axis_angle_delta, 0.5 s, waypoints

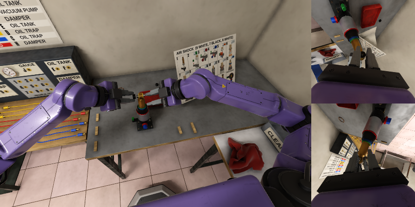R 465 -71 224, 37 70 -61, -87 2 -50, 28. L 484 7 233, 36 -68 -64, 86 -2 50, 19. Base. Camera 123 -16 651, 59 -13 -80, -22 -98 0

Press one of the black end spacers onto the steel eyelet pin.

left position: -0.1 -1.1 0.0; rotation: 0.14 0.70 -0.70 0.7; gripper: 0.9
base: 0.0 0.0 0.0
